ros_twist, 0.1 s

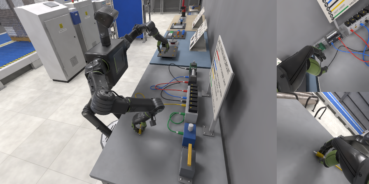R 327 -333 15, 0 0 -100, -98 -19 0, 12, tips 15 31 125, 24 58 126, 6 59 126, -10 40 66, -22 39 59. L 348 310 248, -1 0 -100, -100 -7 1, 24, tips 14 -27 124, 24 -67 125, 6 -67 126, -10 -40 66, -21 -40 59. Base. Camera 542 -861 749, -28 74 -61, 95 30 -8

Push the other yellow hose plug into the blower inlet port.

right_twist: {linear: {x: 0.003, y: 0.001, z: 0.000}, angular: {x: 0.00, y: 0.00, z: 0.00}}
right_gripper: {position: 0.000}
right_thumb: {thumb_x: 0.009, thumb_y: 0.048, thumb_z: -0.023}
right_index: {index_x: -0.002, index_y: -0.023, index_z: -0.009}
right_middle: {middle_x: -0.005, middle_y: -0.027, middle_z: -0.013}
right_ring: {ring_x: 0.000, ring_y: 0.000, ring_z: 0.000}
right_little: {little_x: 0.000, little_y: 0.000, little_z: 0.000}
left_twist: {linear: {x: 0.000, y: 0.000, z: 0.000}, angular: {x: 0.00, y: 0.00, z: 0.00}}
left_gripper: {position: 0.024}
left_thumb: {thumb_x: 0.000, thumb_y: 0.000, thumb_z: 0.000}
left_index: {index_x: 0.000, index_y: 0.000, index_z: 0.000}
left_middle: {middle_x: 0.000, middle_y: 0.000, middle_z: 0.000}
left_ring: {ring_x: 0.000, ring_y: 0.000, ring_z: 0.000}
left_little: {little_x: 0.000, little_y: 0.000, little_z: 0.000}
cmd_vel: {linear: {x: 0.000, y: 0.000}, angular: {z: 0.00}}
